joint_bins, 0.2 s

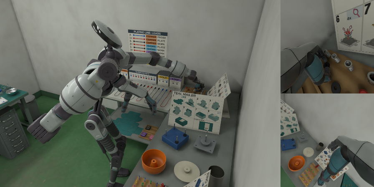R joints 123 111 -63 123 100 -92 14, 348 -579 574, 1 0 -100, 100 0 1, 119, tips 21 -14 152, 30 130 154, 6 130 155. L joints 87 48 -99 49 58 -41 65, 870 624 7, 0 0 -100, -77 -64 0, 11, tips 24 -35 133, 26 -79 134, 9 -54 92. Torso joints 523. Base. Camera 460 -1360 1127, -11 86 -51, 99 11 -3

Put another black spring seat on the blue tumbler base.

128 128 128 128 128 128 128 255 128 128 128 128 128 128 128 128 128 129 129 128 130 127 127 128 18 127 128 129 128 128 128 128 128 126 128 128 128 128
